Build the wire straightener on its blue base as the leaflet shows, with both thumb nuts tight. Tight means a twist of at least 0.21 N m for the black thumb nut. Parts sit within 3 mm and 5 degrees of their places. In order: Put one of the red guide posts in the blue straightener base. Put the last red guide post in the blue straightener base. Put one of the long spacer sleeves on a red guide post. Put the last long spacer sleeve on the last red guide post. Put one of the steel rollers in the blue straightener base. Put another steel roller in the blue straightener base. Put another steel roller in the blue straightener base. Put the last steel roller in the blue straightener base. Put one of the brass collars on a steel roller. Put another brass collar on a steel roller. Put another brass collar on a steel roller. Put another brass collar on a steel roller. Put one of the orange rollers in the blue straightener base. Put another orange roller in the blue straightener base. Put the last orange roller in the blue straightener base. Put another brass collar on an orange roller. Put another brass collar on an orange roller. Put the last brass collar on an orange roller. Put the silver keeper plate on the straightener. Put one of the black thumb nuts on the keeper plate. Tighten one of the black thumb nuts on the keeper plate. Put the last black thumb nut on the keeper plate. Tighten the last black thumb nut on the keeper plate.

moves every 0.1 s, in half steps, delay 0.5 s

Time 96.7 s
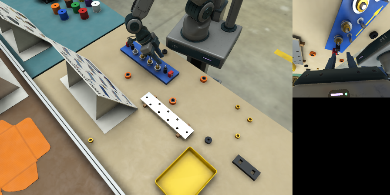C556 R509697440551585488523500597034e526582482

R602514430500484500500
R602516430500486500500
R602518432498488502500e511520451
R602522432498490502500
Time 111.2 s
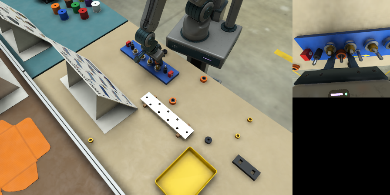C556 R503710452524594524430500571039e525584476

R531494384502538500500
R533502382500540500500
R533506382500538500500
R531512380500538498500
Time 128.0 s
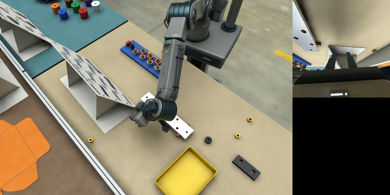C556 R472703366443575534450500414034e524624427

R376518486497458514500
R401518500497472508500e450516525
R432514507496484504500
R464508505498492502500
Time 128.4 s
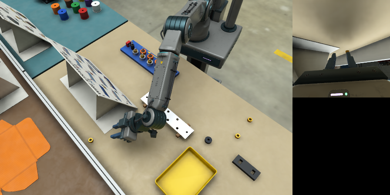C556 R449706348424565505494501400034e521635423

hold
hold
hold
hold
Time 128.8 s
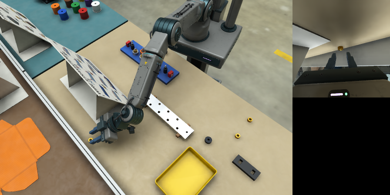C556 R427710345420558484519500402034e511640427

hold
R504504498
R507510493
R507520493
R502524498
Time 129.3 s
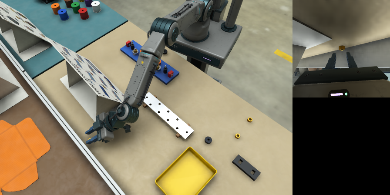C556 R425711346420558482522500402034e509641428

R498516500
R500508500500500500466
hold
hold
hold
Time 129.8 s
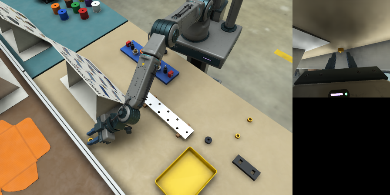C556 R426713345420558482522500402034e509643427

R500498500
R504488500
R514478497
R543470490500504500500
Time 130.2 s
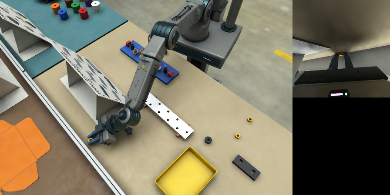C556 R426716344420558482522500402019e509645426

R575470489500510498500
R605470504502520496500
R619470527501530494500
R621474550501540494500
R616478573501546492500e547448503
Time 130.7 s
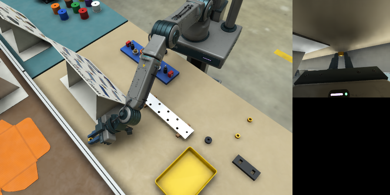C556 R427713344420558482522500402018e510643426

R605480592501552492500e535450511
R597480607501558494500e528454515
R588484618501562494500
R578486623502566496500
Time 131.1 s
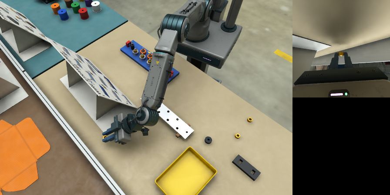C556 R446707345420559492509500400018e520633424

R569486630502568496500
R563488632502570498500
R558490637502572498500
R554490637502572500500
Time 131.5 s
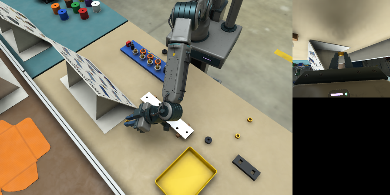C556 R469703363425563520474499404018e529622427

R550490638504574500500
R546492638504576500500
R541494637506578499500
R539496635508580499500
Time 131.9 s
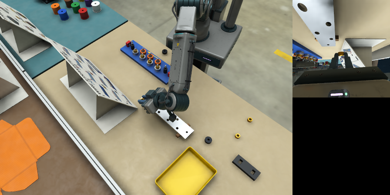C556 R483700389443565551433499426018e531613432

R535498629510580499500
R528502620510576499500
R519506589508560497500
R511508555506540497500
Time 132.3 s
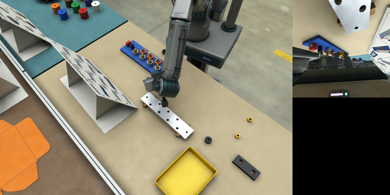C556 R494698418476564573405500469018e529604441

R507508525504522498500
R503504514502510500500
R501502506500504500500
hold
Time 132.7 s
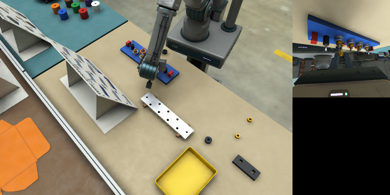C556 R501698445519560578403500524018e523599451

hold
hold
R498502498
R498506496
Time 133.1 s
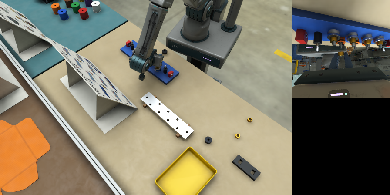C556 R503699453535557574409500542018e519598453

R498510496
R500510500
R500510502
R500508504
R500508502
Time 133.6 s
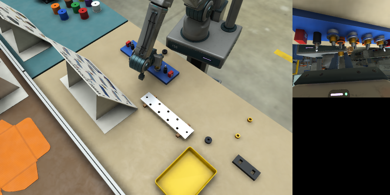C556 R503700453535557574410500543018e519598453

R500508500
hold
hold
hold
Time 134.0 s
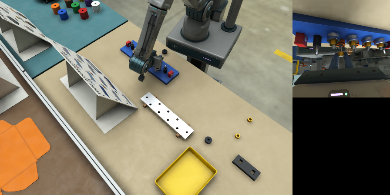C556 R503702453535557574410500543018e518600452

R498514498
R498526498
R498522498
R498510498498500500515
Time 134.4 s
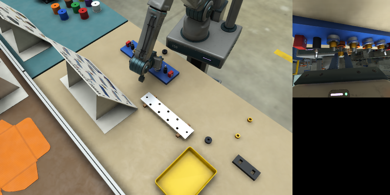C556 R503703453535557574410500543018e517600452

R498504500498500500507
R500498500
R502478500
R502458496
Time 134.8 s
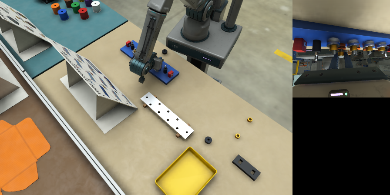C556 R503706453535557574410500543018e516602450

R510448481498500502500
R520450458496500502509
R541460430494498503500
R558474410490498505500
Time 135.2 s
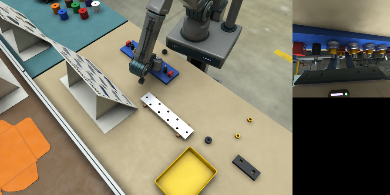C556 R502707453536557574410501543025e516603450

R571484401490500505500
R575490402490500505500
R579496406488500505500
R583498407488500505500
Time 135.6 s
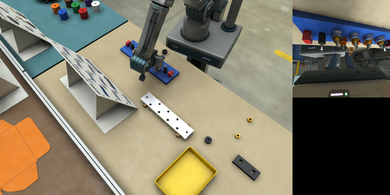C556 R505698449535559573410500543034e521598453

R586500411488500505500
R586502413488498503500
R588504415488500503500
R592504417488500505500
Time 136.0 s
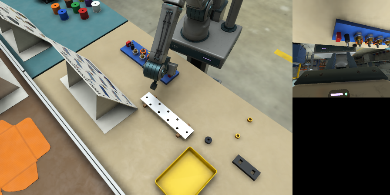C556 R518694429532565569409500542034e528597449

R595506420488500505500
R597506424488500505500
R595508426490500505500
R597510428490500503500
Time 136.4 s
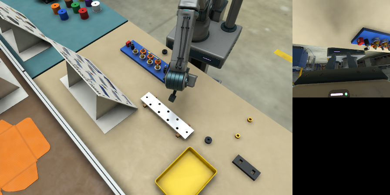C556 R536693410528572564409500541034e536600443

R602514430488498503500
R602516436488498503500
R605522440490500505500
R603528444490500505500
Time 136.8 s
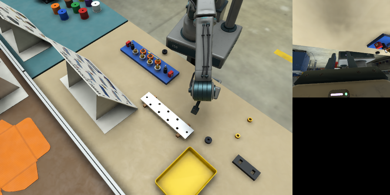C556 R556695393525578558409500541034e544605435

R598542452490500503500
R587554463492500501500
R558556478494500501500
R529548491
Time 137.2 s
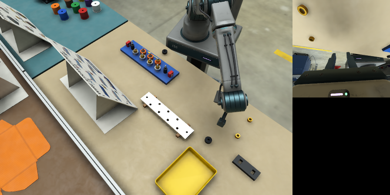C556 R577697378522582552408500540034e555612428

R508528497498502500500
hold
hold
hold
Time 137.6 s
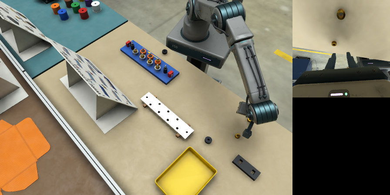C556 R598705368520586547408500540034e566624421

hold
R500516502
R502530502
R502526502
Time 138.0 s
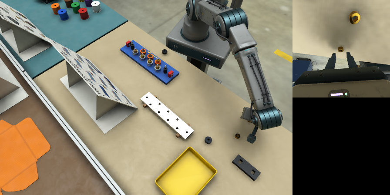C556 R602712367520586546408500540034e569628419

R500512500500500500466
hold
hold
hold
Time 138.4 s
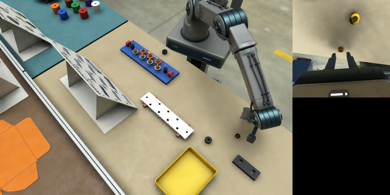C556 R602713367520587546408500540034e568628419

R498496500
R496478502
R489456511
R465442534
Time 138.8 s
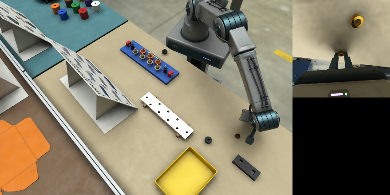C556 R602716367520587546408500540018e569630418

R437442554
R418450570
R411462579
R409474581
R407480581
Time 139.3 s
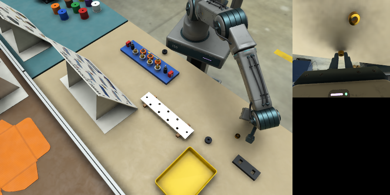C556 R601712368520587546408500540018e568627420

R405482582500502502500
R406484584
R406488584
R405490582
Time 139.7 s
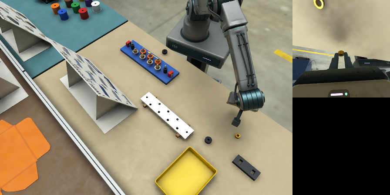C556 R586702381521587545409501540018e559609431

R405492582
R405492582
R405494582502502500500
R405496582
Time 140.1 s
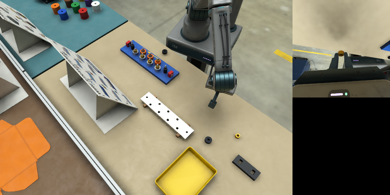C556 R567698398521587545409500541018e551596444

R405498582500500500500
R405498582
R405498582500500502500
R405500582
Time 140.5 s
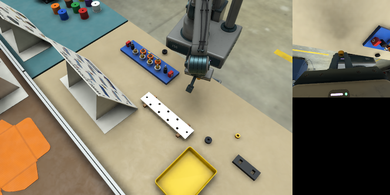C556 R547696415521587545409500541018e544588456

R407502581
R407504581500502500500
R409510577
R415514573
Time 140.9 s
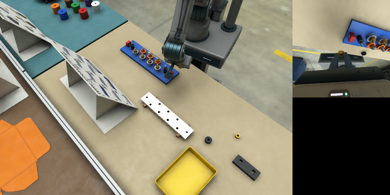C556 R527695433522587545409501542018e539584465

R437518552
R463518532
R481514514
R492508505
